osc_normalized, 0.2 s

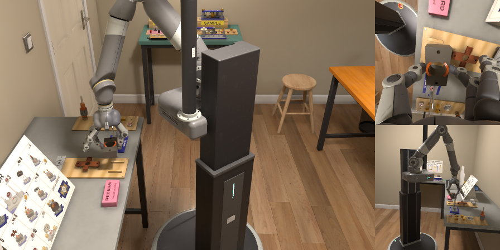R 241 362 943, 1 1 -100, 46 89 2, 49, tips 0 -38 176, 30 103 173, 0 35 178, -30 106 171. Base. Camera -1010 834 1863, 69 -49 -54, -58 -82 -1

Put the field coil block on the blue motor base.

[0.146, -0.097, 0.220, 0.002, -0.006, -0.036, 0.55, 0.000, 0.000, 0.000, 0.000, -0.029, 0.013, 0.000, 0.000, 0.000, 0.000, -0.039, 0.021, 0.000, 0.000, 0.000]
